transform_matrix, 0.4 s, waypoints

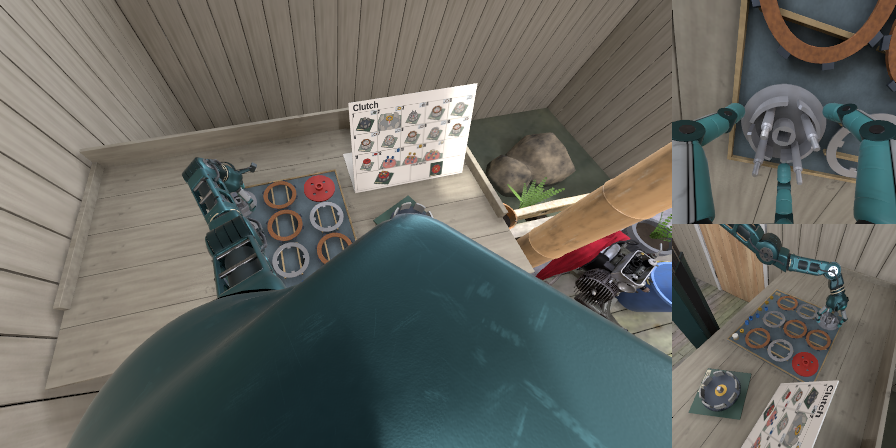R 622 -221 36, 0 0 -100, -59 81 0, 101, tips 0 -59 152, 51 29 152, -51 29 152. Base. Head -53 63. Camera 69 -51 776, 28 -36 -89, -79 -61 0
matrix: -0.808 -0.590 -0.001 0.622 -0.590 0.808 0.002 -0.221 0.000 0.002 -1.000 0.036; gripper: 0.101; thumb: 0.000 -0.059 0.152; index: 0.051 0.029 0.152; middle: -0.051 0.029 0.152
base: 0.000 0.000 0.000
head: -0.918 1.097

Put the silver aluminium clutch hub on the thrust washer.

matrix: -0.807 -0.590 -0.001 0.622 -0.590 0.807 0.001 -0.221 0.000 0.002 -1.000 0.037; gripper: 0.089; thumb: 0.000 -0.053 0.152; index: 0.046 0.026 0.152; middle: -0.045 0.026 0.152
base: 0.000 0.000 -0.001
head: -0.916 1.097
